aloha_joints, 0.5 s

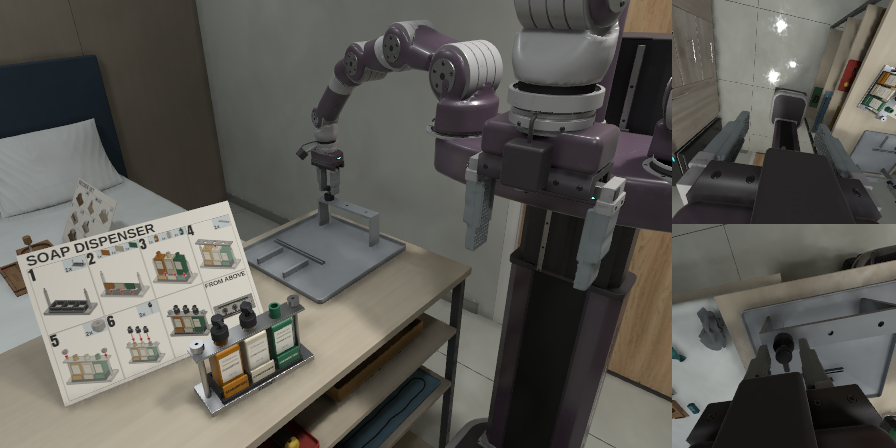R joints 104 77 17 42 0 44 76, -66 -699 139, 0 0 -100, -1 100 0, 42. L joints -9 26 0 99 0 55 9, 467 121 464, 0 0 -100, 0 -100 0, 94. Torso joints 921. Base. Camera 854 261 692, -62 -64 -45, -70 71 -4
[-0.157, 0.449, 0.008, 1.723, 0.001, 0.962, 0.156, 1.00, 1.812, 1.343, 0.295, 0.735, -0.005, 0.768, 1.327, 0.45, 0.921, 0.000, 0.000, 0.000]

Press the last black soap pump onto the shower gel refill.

[-0.157, 0.449, 0.008, 1.724, 0.001, 0.962, 0.157, 1.00, 1.812, 1.366, 0.288, 0.718, -0.004, 0.768, 1.327, 0.02, 0.921, 0.000, 0.000, 0.000]
